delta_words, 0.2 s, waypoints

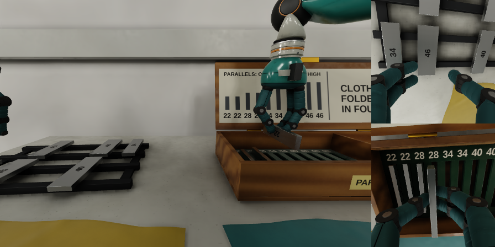R 208 82 344, -1 100 0, 100 1 0, 3, tips 0 -11 145, 12 9 146, -12 9 146. L -374 71 271, 18 98 2, 98 -18 9, 45, tips 0 32 146, 12 -31 147, -12 -31 147. Base. Head 0 12. Camera 184, 0 21 98, 100 0 0

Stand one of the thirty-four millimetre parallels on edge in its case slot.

R right 4 down 10 near 2 tipaway 0 close 3t500531481i500477488m500476486 L left 25 down 12 away 1 tipleft 3 close 1t500499500m500501500 B500500500 E501500
